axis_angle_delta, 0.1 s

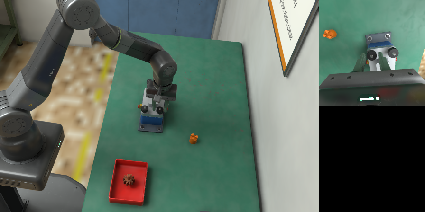R 531 237 106, 0 0 -100, -100 -1 0, 34. Base. Camera 591 -696 1175, -4 66 -75, 99 14 6

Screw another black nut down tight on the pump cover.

position: 0.0 0.0 0.4; rotation: 0.00 0.00 1.00 28.5
base: 0.0 0.0 0.0
